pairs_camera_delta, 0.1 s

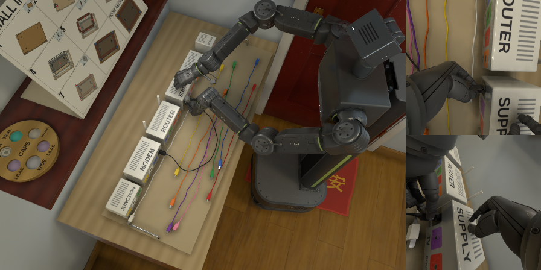R -106 -217 1508, -38 29 88, -82 34 -47, 0, tips 10 32 102, 13 51 105, 5 37 62, -8 33 55, -18 33 50. L -66 -144 1538, -46 -44 77, -2 -86 -50, 0, tips 7 -32 103, 13 -51 105, 6 -38 52, -9 -36 47, -18 -35 43. Base. Camera 1397, 3 -41 -91

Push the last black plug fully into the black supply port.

R: position x=+1 y=+4 z=+12 rotation rx=-0.3 ry=+0.8 rz=-0.1 grip=+28 thumb thumb_x=+14 thumb_y=-30 thumb_z=+3 index index_x=+0 index_y=+0 index_z=+0 middle middle_x=+0 middle_y=+0 middle_z=-1 ring ring_x=+0 ring_y=+0 ring_z=+0 little little_x=+1 little_y=+0 little_z=+0 | L: position x=-7 y=-6 z=+1 rotation rx=-0.2 ry=+0.1 rz=-0.4 grip=-1 thumb thumb_x=+9 thumb_y=-23 thumb_z=-10 index index_x=+6 index_y=+26 index_z=-12 ring ring_x=+0 ring_y=+0 ring_z=+0 little little_x=+0 little_y=+0 little_z=+0 | base forward=+0 left=+0 turn_left=+0.0
